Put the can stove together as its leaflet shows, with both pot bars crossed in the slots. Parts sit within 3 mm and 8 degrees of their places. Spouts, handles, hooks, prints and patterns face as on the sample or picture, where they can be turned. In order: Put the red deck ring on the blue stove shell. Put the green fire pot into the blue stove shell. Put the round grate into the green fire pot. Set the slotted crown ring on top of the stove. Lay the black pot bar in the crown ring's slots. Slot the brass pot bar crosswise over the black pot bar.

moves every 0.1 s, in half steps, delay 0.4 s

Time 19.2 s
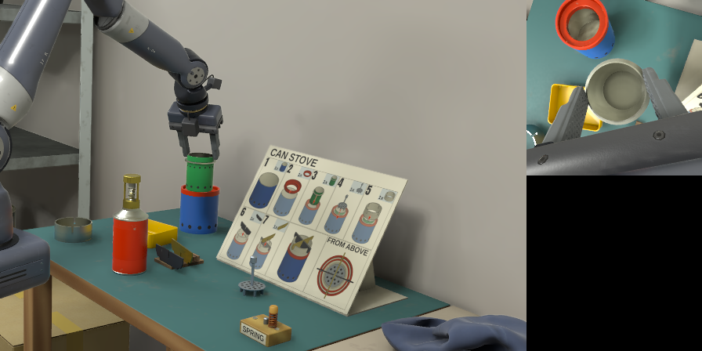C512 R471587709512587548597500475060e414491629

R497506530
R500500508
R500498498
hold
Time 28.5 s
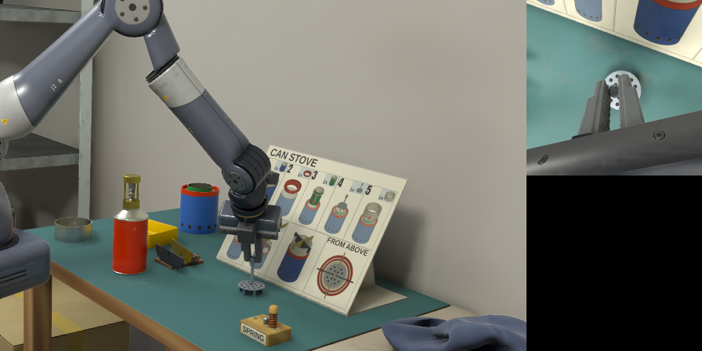C512 R504623632511586550598500479012e446505598

R474450537
R457448564500498500500
R446452579
R444458585502498500500
R444460589502496500500
R446462591
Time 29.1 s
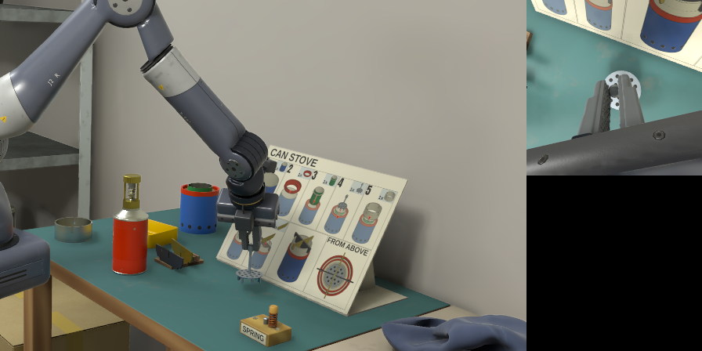C512 R500615638511586550598500479012e438498602

R450462594500498500500
R456464594500496500500
R465464598
R473462599502498500500
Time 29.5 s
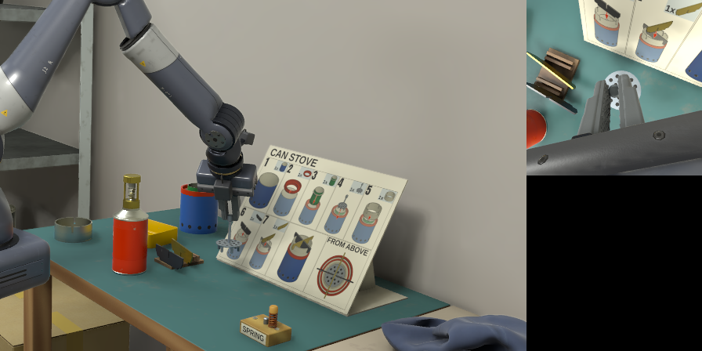C512 R488605657510586551598500481012e428491610

R477462603502498500500
R483464603500496500500
R489466603
R491468603502498500500
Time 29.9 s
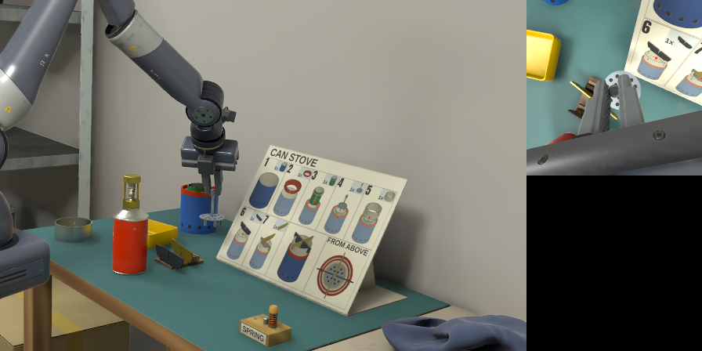C512 R479598678509586550598500483012e420489618

R491474605502498498500
R489480607
R483490609502498500500
R481502603502496500500
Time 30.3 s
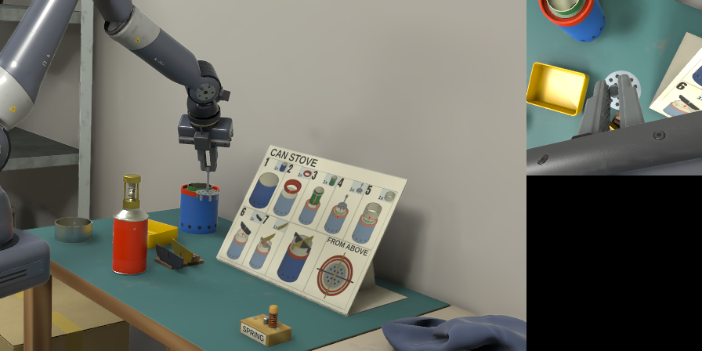C512 R476590702507586550599500485012e419492627

R482510585
R483512563
R490506533
hold
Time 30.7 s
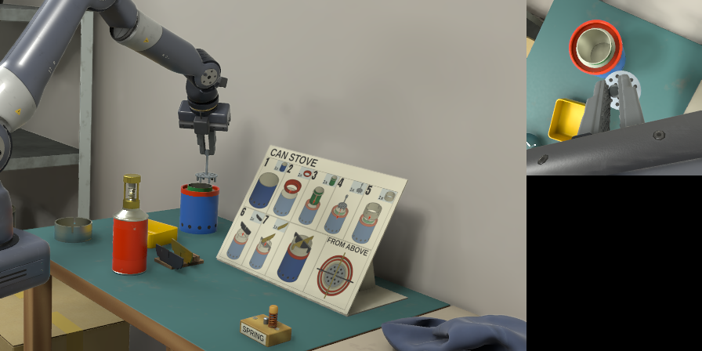C512 R473587725507586551599500487012e419500640

hold
hold
hold
R500498496
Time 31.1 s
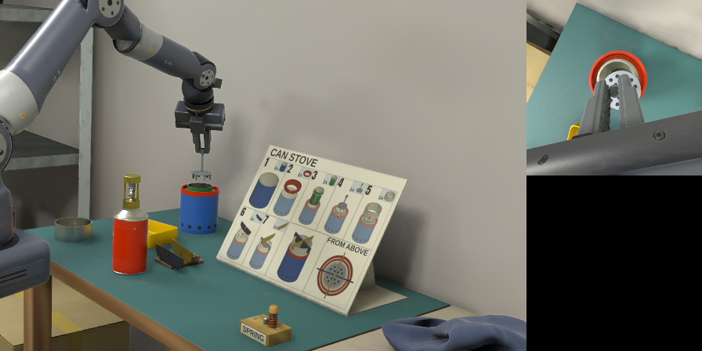C512 R470590737507586551599500487012e419504645

hold
R500498496
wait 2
R498504510
R495512520
R493518522
R495520516
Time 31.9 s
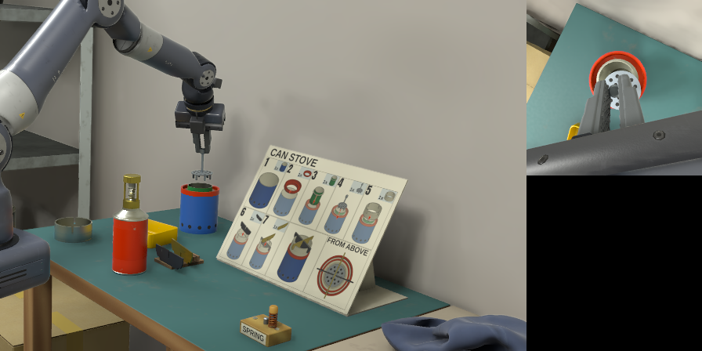C512 R470590737507586551599500487012e419504645

R498524508
R500530502
R500526498
R500518496
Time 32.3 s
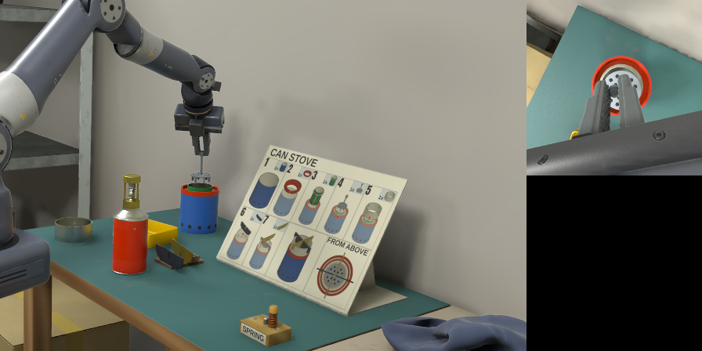C512 R469592740507586551599500487012e420507648

R500522496
R500532498
R500538498
R498540498
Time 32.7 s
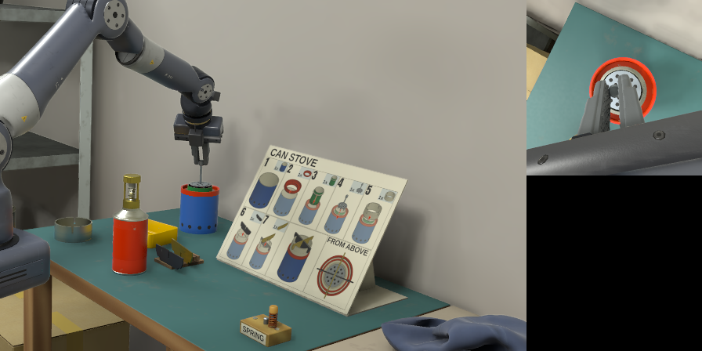C512 R469598742507586551599500487012e421510650

R500540498
R500536498
R500526498
R498516498
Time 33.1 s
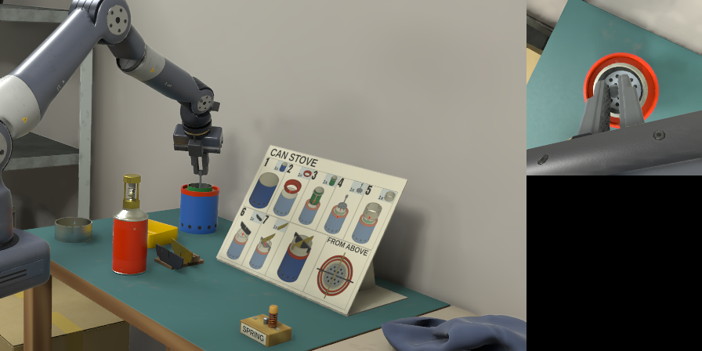C512 R469605741507586551599500487012e422513651

hold
R500500498
hold
hold
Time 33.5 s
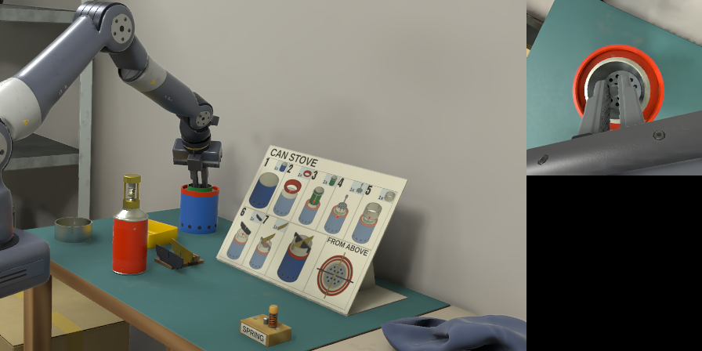C512 R469614741507586551599500487012e424517654

R500500498500500500510
R500500498500500500508
R500498498
hold
hold
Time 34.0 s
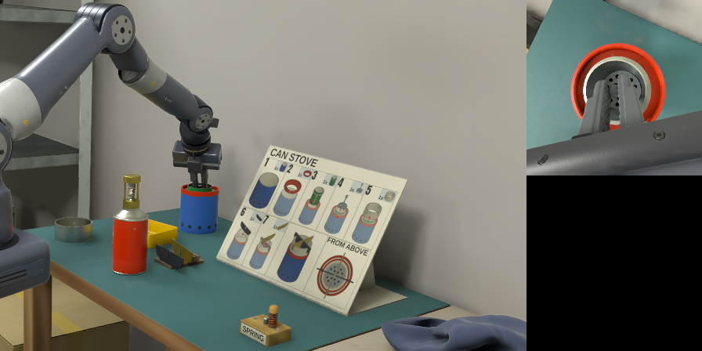C512 R469614741507586551599500487018e424517654

hold
R500488498
R500476498
R500468498
R500468498
R498480498
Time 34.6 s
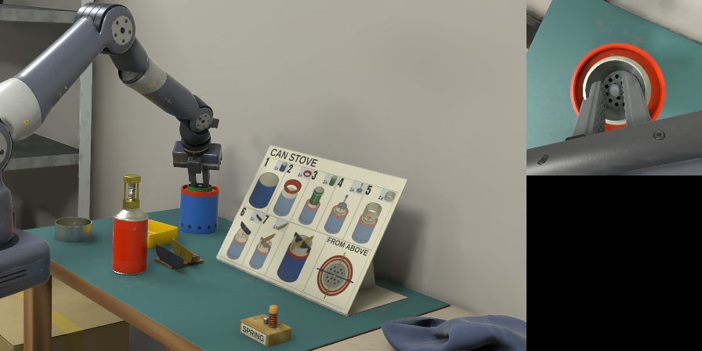C512 R469613741507586551599500487020e424517654

hold
hold
hold
R488488493500500500540
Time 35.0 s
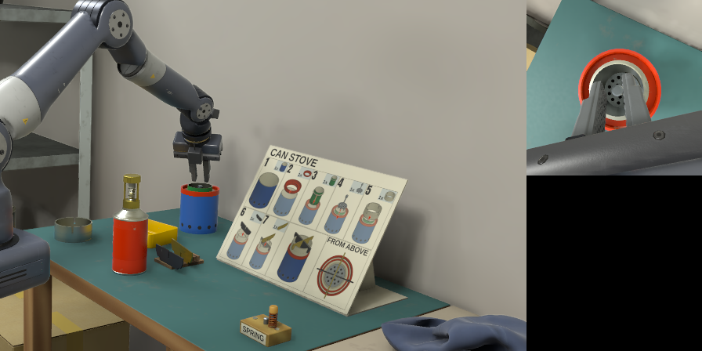C512 R469608741507586551599500487020e423514652

R469480483500498500540
R443480471500494500540
R418488458500490500540
R406494452500486500540
R400500451500484500540
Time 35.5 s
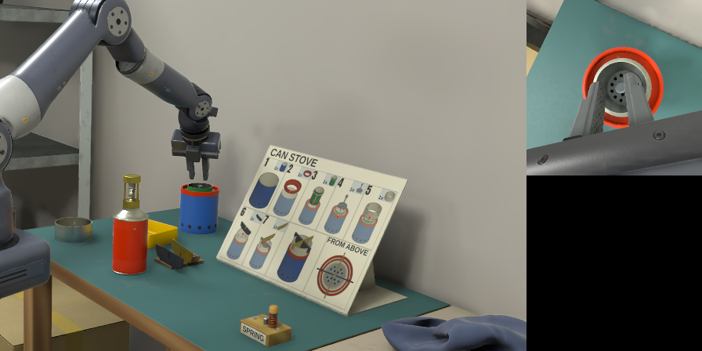C512 R466606740506586551599500488032e421511651

R404506450500484500540
R402508451500482500540
R402510451500484502538
R402512451500484502500
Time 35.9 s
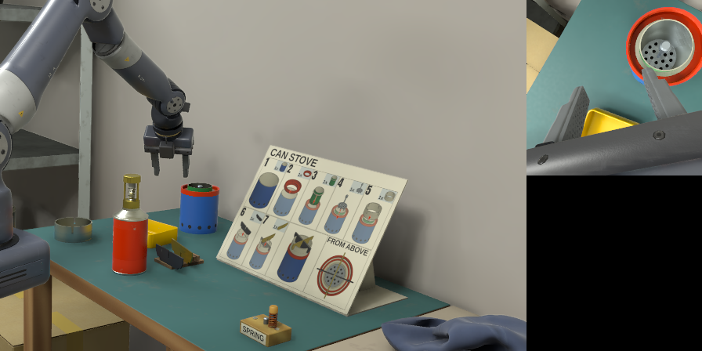C512 R447605731502586552600500497060e412500645

R404518450500484500500
R404526450498482500500
R408536454498484502500
R416542458500486502500
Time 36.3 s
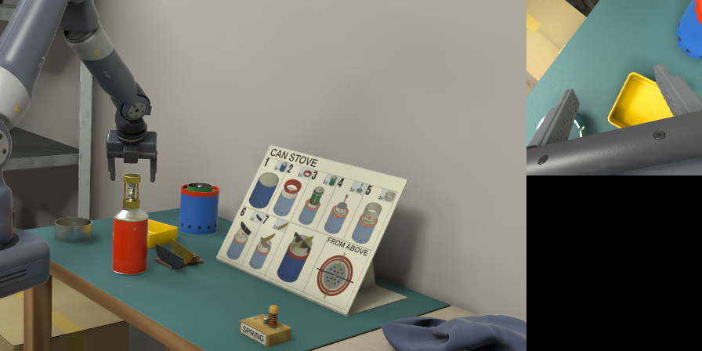C512 R425607720495585552600500509091e403493640

R434546465500490500500
R457540476500494500500
R477522487
hold
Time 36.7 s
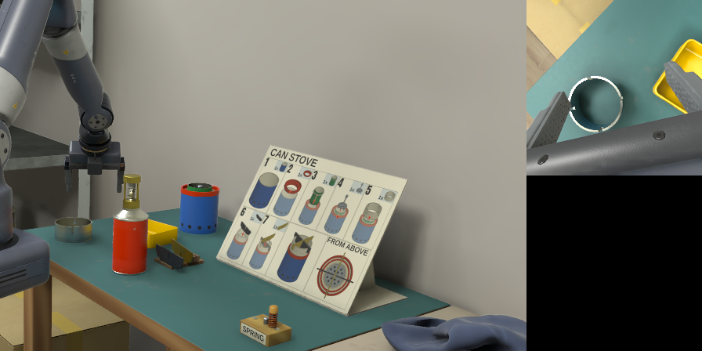C512 R405615710489586550598500521102e397491640

R500500498
hold
hold
hold
